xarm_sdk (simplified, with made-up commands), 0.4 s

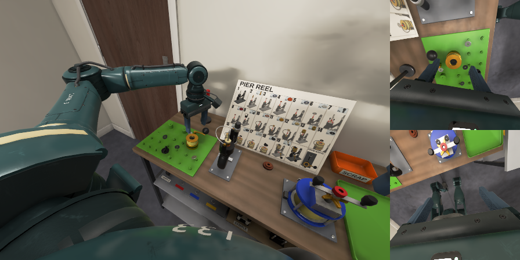R 317 -154 317, 0 0 -100, 0 -100 0, 110. L 448 309 140, 0 0 -100, -97 24 0, 71. Base. Head 37 40. Camera 97 51 484, 61 46 -64, 60 -80 0
right.set_servo_cartesian([317.0, -154.2, 317.0, -179.9, 0.0, 0.0])
right.set_gripper_position(850)
left.set_servo_cartesian([447.9, 309.5, 139.7, 180.0, -0.3, -104.0])
left.set_gripper_position(546)
base.move(0.0, 0.0, 0.0)
head.move(37.0, 40.1)

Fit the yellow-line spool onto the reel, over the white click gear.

right.set_servo_cartesian([317.1, -154.0, 316.8, -180.0, 0.0, 0.0])
left.set_servo_cartesian([453.4, 335.8, 104.2, 180.1, -0.1, -104.0])
base.move(-0.1, 0.2, 0.0)
head.move(36.9, 40.1)
